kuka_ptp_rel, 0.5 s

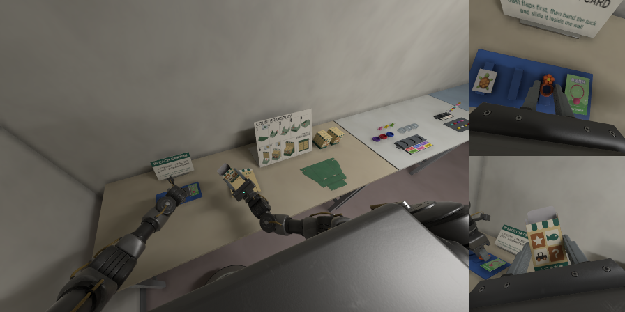R joints 11 24 -62 75 46 24 -172, 542 -160 984, 89 38 25, 23 -84 48, 60. L joints 30 6 -52 58 -2 -51 55, 625 106 824, 54 1 -84, 1 -100 0, 28. Torso joints 941. Base. Camera 124 -27 1634, 62 -22 -75, -34 -94 0

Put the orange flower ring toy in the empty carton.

R: PTP_REL {A1 -0.02, A2 0.01, A3 -0.02, A4 0.07, A5 0.02, A6 -0.02, A7 -0.05}
R: GRIP(57.6)
L: PTP_REL {A1 -0.66, A2 1.03, A3 0.53, A4 4.13, A5 -0.44, A6 -2.89, A7 0.00}
L: GRIP(24.4)
